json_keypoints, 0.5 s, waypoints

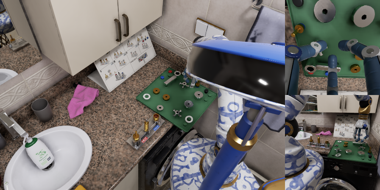R 523 -61 107, -1 1 -100, -15 99 1, 24, tips 0 -20 146, 17 10 146, -17 10 147. Base. Camera -260 428 1071, 61 -17 -77, -26 -97 1
{"arm": {"points": [524.2, -62.0, 227.3, 526.8, -82.2, 107.1, 520.1, -39.0, 107.6], "thumb": [0.0, -19.9, 146.3], "index": [17.0, 10.3, 146.3], "middle": [-17.2, 9.9, 146.8]}, "base": [0.0, 0.0, 0.000]}

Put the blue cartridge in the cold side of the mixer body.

{"arm": {"points": [568.9, -133.6, 209.5, 568.0, -155.5, 89.6, 569.8, -112.3, 89.5], "index": [17.1, 10.4, 146.2], "middle": [-17.2, 10.0, 146.7]}}
